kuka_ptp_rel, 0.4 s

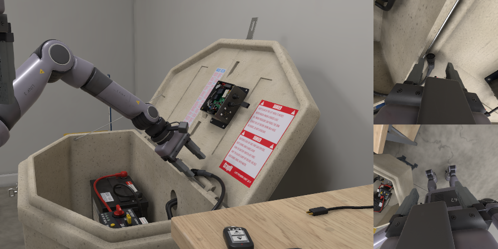R joints 158 -13 -125 50 -11 107 -128, 339 41 1135, 0 0 -100, 0 -100 0, 94. L joints 2 125 -61 81 6 13 -111, 310 790 831, 54 44 -72, 22 75 62, 56. Torso joints 202. Camera 738 -268 1211, -38 90 -22, 92 40 1

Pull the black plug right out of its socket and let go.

R: PTP_REL {A1 -0.07, A2 -0.05, A3 -0.02, A4 -0.03, A5 -0.01, A6 -0.02, A7 -0.01}
L: PTP_REL {A1 7.91, A2 6.45, A3 -7.63, A4 4.75, A5 2.99, A6 3.32, A7 -4.72}
L: GRIP(69.9)
